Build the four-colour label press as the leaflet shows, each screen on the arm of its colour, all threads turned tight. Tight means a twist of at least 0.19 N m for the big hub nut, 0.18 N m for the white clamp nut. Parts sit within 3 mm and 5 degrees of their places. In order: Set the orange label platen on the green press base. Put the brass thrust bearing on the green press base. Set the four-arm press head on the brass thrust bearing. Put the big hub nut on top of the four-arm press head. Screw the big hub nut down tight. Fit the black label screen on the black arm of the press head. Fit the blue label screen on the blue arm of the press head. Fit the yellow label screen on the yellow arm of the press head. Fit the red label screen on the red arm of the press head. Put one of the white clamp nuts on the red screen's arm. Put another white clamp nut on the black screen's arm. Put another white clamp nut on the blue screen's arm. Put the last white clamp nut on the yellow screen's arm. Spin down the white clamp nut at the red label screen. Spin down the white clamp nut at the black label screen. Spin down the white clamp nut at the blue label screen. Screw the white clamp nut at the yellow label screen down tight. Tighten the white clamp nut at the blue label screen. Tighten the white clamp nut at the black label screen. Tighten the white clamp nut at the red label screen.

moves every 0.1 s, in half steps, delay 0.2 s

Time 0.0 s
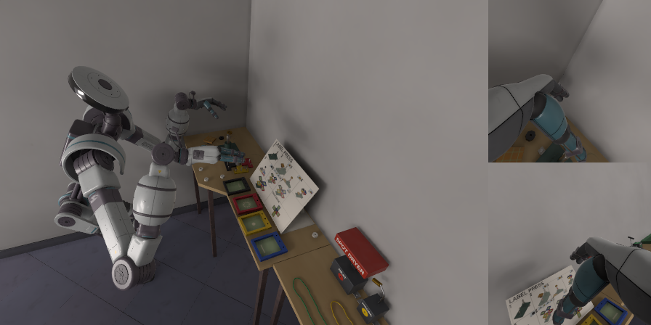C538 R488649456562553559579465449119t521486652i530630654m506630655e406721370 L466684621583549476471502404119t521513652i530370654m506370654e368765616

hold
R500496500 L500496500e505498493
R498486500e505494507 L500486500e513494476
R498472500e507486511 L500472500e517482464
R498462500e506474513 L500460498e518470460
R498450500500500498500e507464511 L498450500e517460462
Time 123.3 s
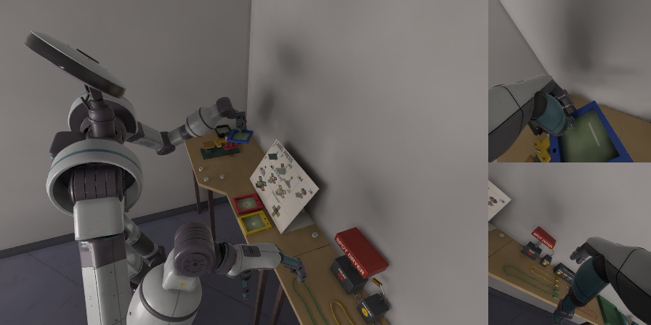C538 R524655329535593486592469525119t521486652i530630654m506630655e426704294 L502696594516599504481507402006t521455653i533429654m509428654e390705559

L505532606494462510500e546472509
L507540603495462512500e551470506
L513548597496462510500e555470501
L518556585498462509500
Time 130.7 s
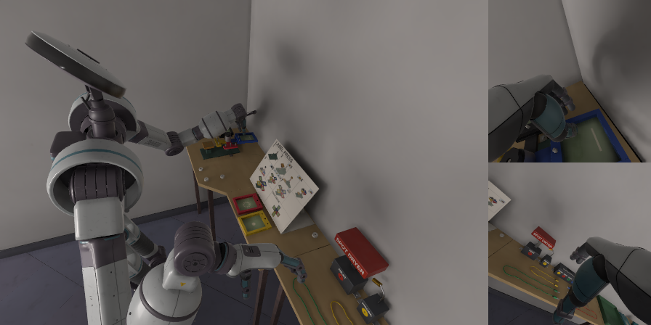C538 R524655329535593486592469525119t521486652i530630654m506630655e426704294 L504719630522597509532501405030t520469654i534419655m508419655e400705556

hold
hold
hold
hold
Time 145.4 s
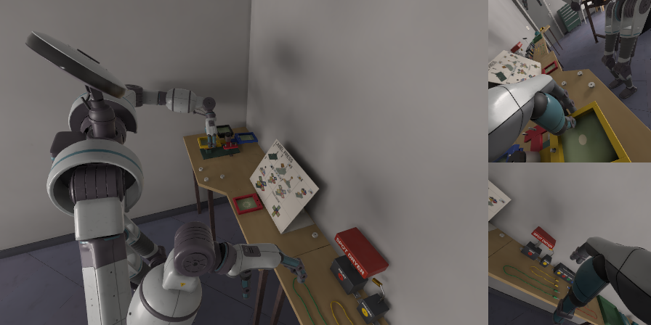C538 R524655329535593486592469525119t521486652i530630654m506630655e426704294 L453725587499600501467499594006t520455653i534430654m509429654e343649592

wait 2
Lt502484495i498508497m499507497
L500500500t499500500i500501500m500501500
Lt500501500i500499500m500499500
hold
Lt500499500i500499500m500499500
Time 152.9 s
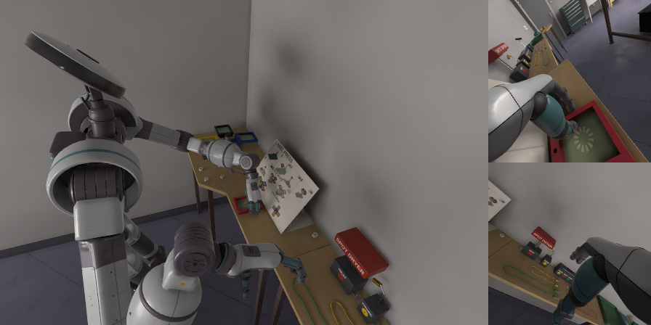C538 R524655329535593486592469525119t521486652i530630654m506630655e426704294 L518745471501600500469500595020t521463653i534422654m509423654e416699553

Lt500496500i500505500m500505500
Lt500496500i500505500m500505500
Lt500495500i500505500m500500499
Lt501500500i499505500m500499500
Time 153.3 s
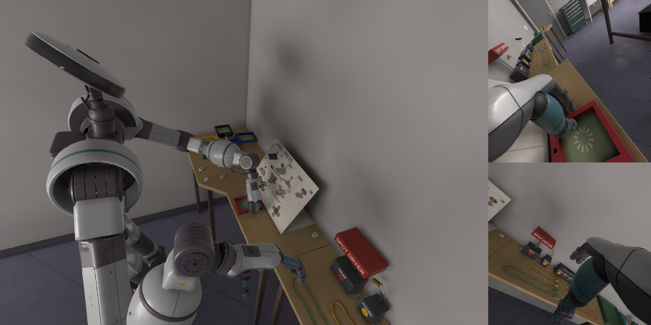C538 R524655329535593486592469525119t521486652i530630654m506630655e426704294 L518745470501600500469500595011t521459653i534427655m509428655e416699553

Lt501490497i498504498m499506498
Lt502479493i498509496m499512496
Lt503470488i497513494m499515493
L500498500
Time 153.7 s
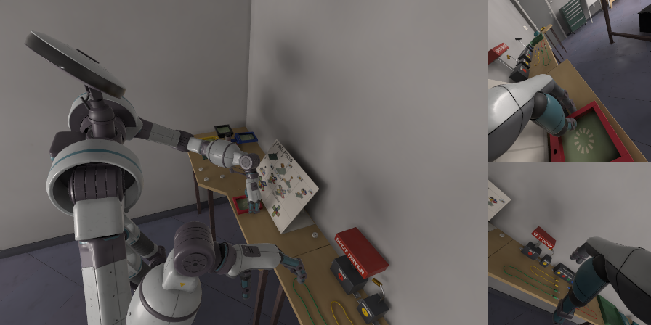C538 R524655329535593486592469525119t521486652i530630654m506630655e426704294 L518745471501600500469500595007t521457653i533429654m509430654e416699553

L500492500t503471488i497514494m498514493
L500486500
L501480501
L500478500
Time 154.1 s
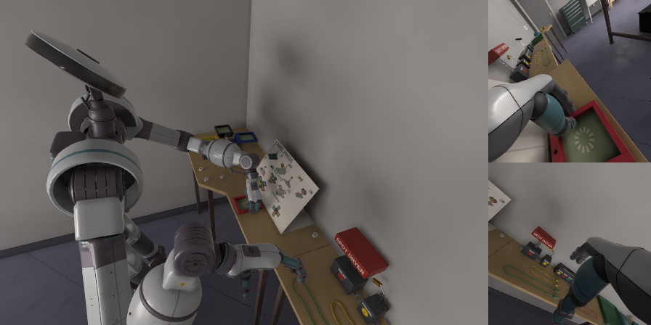C538 R524655329535593486592469525119t521486652i530630654m506630655e426704294 L518744471501600500469500595006t521456653i533429654m508430654e417698553

L500476500
L500476500
L500476500
L500482500
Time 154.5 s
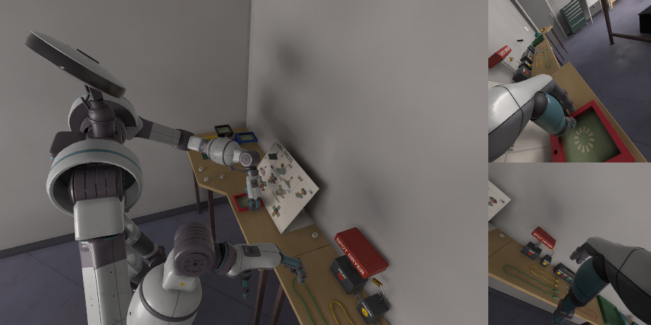C538 R524655329535593486592469525119t521486652i530630654m506630655e426704294 L518739471501600500469501595006t521456653i533429654m508430654e417697554

L500490500
hold
hold
hold
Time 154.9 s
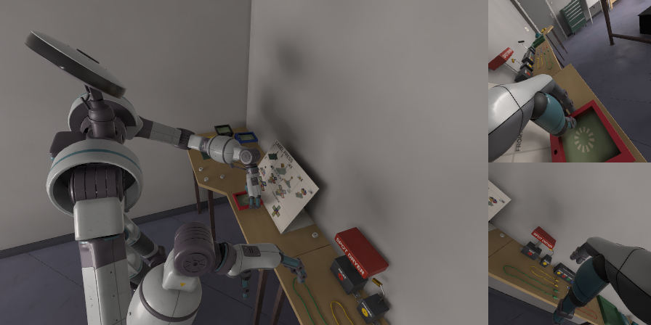C538 R524655329535593486592469525119t521486652i530630654m506630655e426704294 L518737471501600500469501595006t521456653i533429654m508430654e418696554

hold
L498476509501490499500
L496452520502480494500
L493440542503474487500e459476546
L487446560503470481500
L486454576504468480500
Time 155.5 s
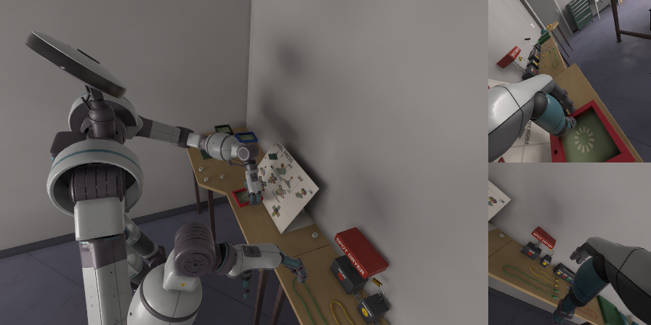C538 R524655329535593486592469525119t521486652i530630654m506630655e426704294 L517729475505600501458501591006t521456653i533429654m508430654e414694559

L485464580502468480500t502472489
L488470583502468480500
L485474586500468479500
L484478587499468480500
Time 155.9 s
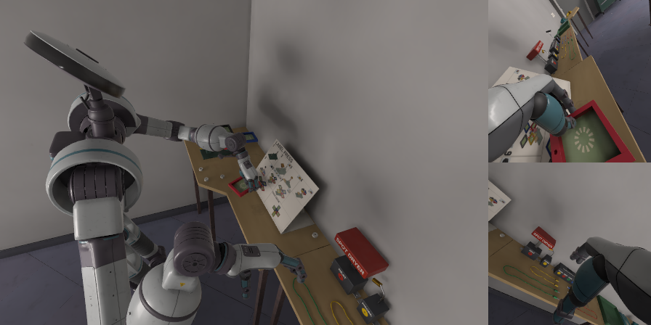C538 R524655329535593486592469525119t521486652i530630654m506630655e426704294 L515721491518598506439507579006t521456653i532429654m508430654e398691569

L484480593498466482500
L484484596496466483500
L485486599494466486500
L485488601492464491500
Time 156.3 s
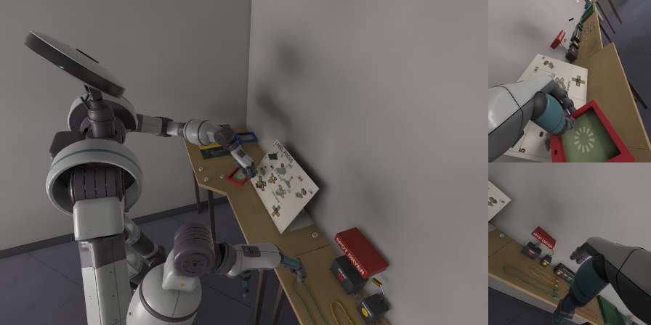C538 R524655329535593486592469525119t521486652i530630654m506630655e426704294 L512717510529595509423517562006t521456653i532429654m508430654e379688576

L486488606490464496500
L488492604489464501500
L489492603489464503500
L489494597488464508500
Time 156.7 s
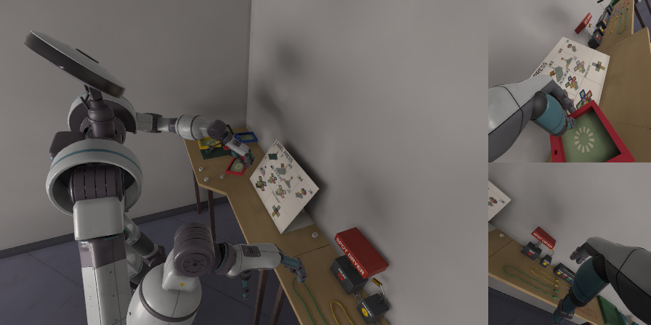C538 R524655329535593486592469525119t521486652i530630654m506630655e426704294 L508714531530595510411525539006t521456653i532429654m508430654e365684580

L489496597488466511500
L491498594490468515500
L491498591490468518500
L492498590490468518500
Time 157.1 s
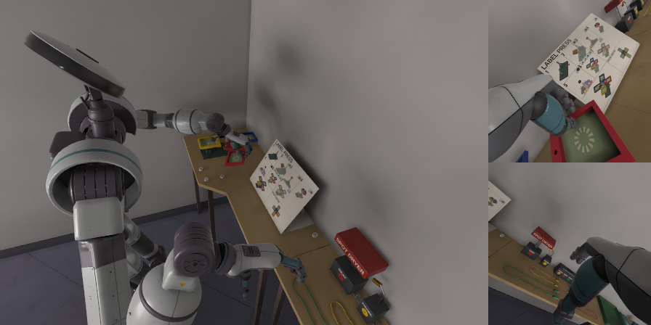C538 R524655329535593486592469525119t521486652i530630654m506630655e426704294 L505713551522597507403520514006t521456653i532429654m508430654e359680582

L492500590491468519500
L491502588493468520500
L492504587494468519500
L492508576495470514500
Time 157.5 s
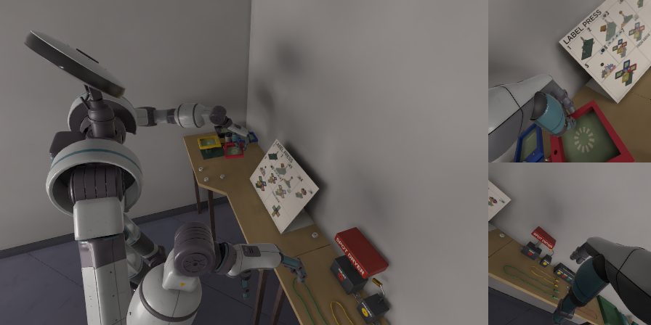C538 R524655329535593486592469525119t521486652i530630654m506630655e426704294 L503714569508600503401508491006t521456653i532429654m508430654e361677584

L495512560498476511500
L496510534t501472489i499514495m500515493
L499504513500496503500
L500498500501498501500
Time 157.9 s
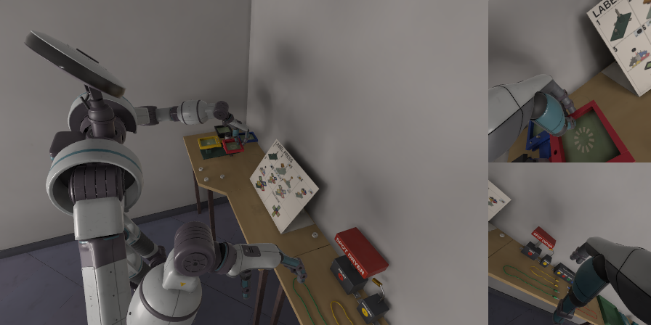C538 R524655329535593486592469525119t521486652i530630654m506630655e426704294 L501716582499600500403499474006t521456653i533430654m509430654e362676584

hold
Li497511495
L500500500
hold
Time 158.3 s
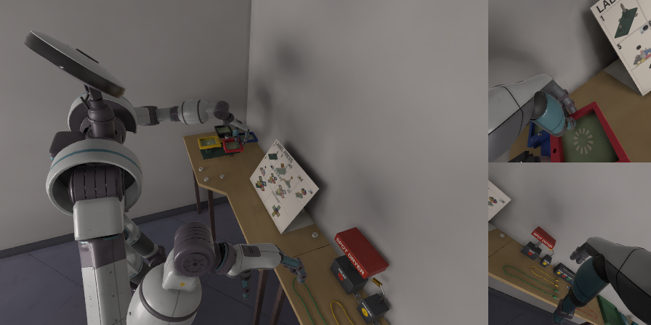C538 R524655329535593486592469525119t521486652i530630654m506630655e426704294 L501716582499600500404499473006t521456653i534431654m510430654e363676584

hold
L500506500500492500500
L499512501501484501500
L500516500
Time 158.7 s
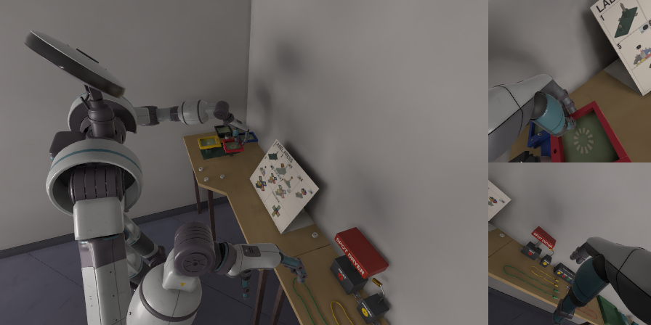C538 R524655329535593486592469525119t521486652i530630654m506630655e426704294 L501716582499600501404499472006t521456653i534430654m510430654e363677584

L500512500
L500512500
L500510500
L500508500
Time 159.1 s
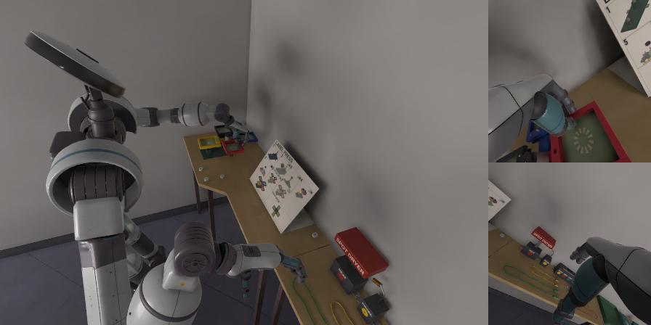C538 R524655329535593486592469525119t521486652i530630654m506630655e426704294 L501719582498600501406499467006t521456653i534430654m510430654e363678583

hold
hold
hold
Lt502471489i498511496m497516492
hold
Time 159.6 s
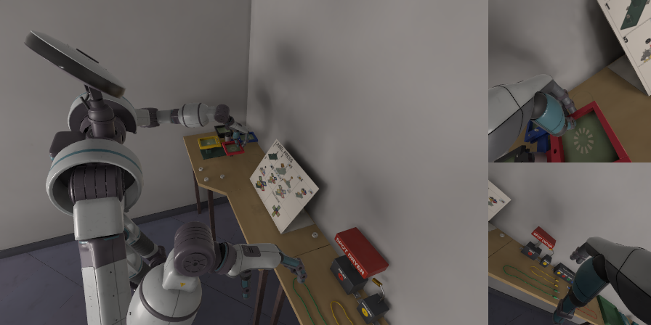C538 R524655329535593486592469525119t521486652i530630654m506630655e426704294 L501720582498600501406499467006t521456653i534430654m510430654e363679583

hold
L499506499
L499514499
L499518499
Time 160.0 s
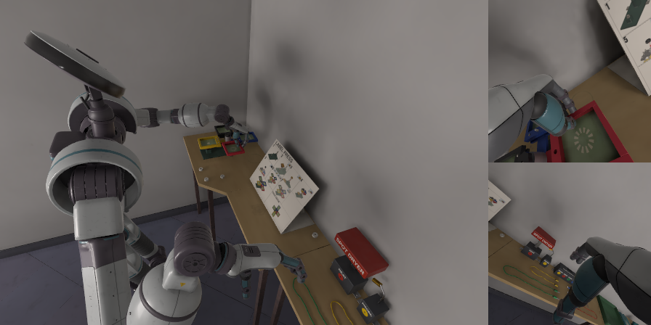C538 R524655329535593486592469525119t521486652i530630654m506630655e426704294 L501720582498600501406499467006t521456653i534430654m508430654e363679583

L499518499
L500518500
L500518500
L500512503500500500500
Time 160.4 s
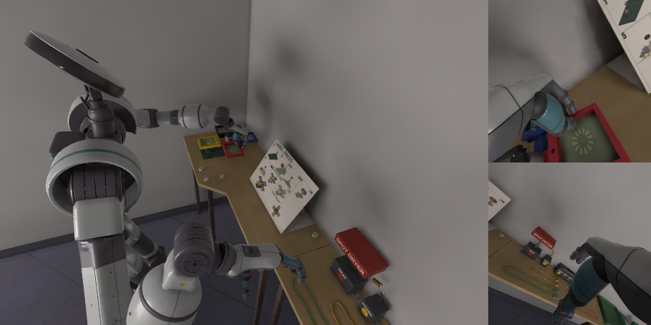C538 R524655329535593486592469525119t521486652i530630654m506630655e426704294 L501724582498600501406499467006t520456653i534430654m508430654e363680582

hold
hold
hold
hold
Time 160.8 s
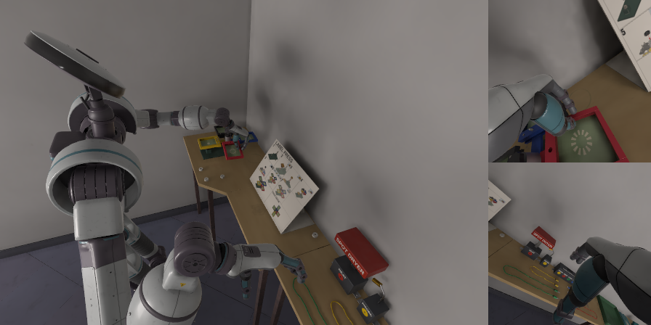C538 R524655329535593486592469525119t521486652i530630654m506630655e426704294 L501725582498600502405499467006t520456653i534431654m508430654e363681582

L496494504488498495500e486490506
L496488507475498489500t504471488
L496482510469498486500
L496484510469498486500
L496492507482498490500
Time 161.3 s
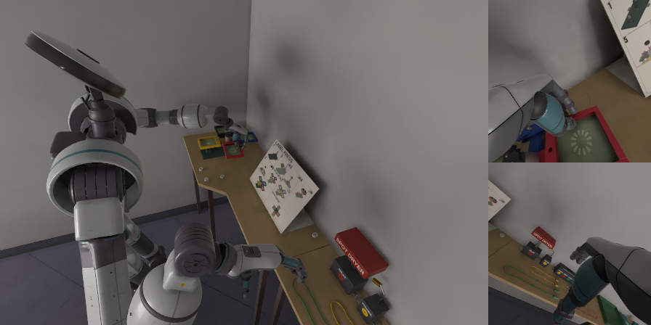C538 R524655329535593486592469525119t521486652i530630654m506630655e426704294 L501723582504599489406500467006t520456653i534431654m508430654e359679583

L497504503
L500510500500500500500
L501512501499500504500
L500510500499500501500
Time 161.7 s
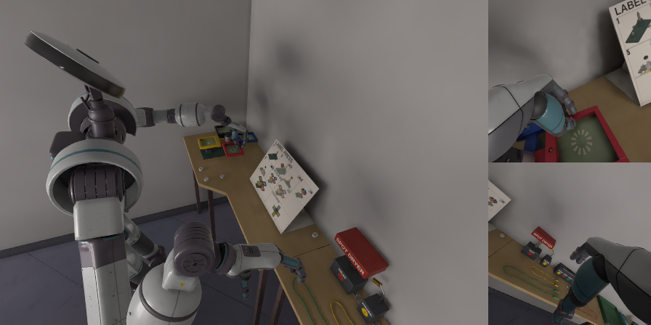C538 R524655329535593486592469525119t521486652i530630654m506630655e426704294 L501723582508598481406502466006t520456653i534431654m508430654e357679583

L500506500501500499500
L499506499501500499500
L500510500500498503500
L500512500
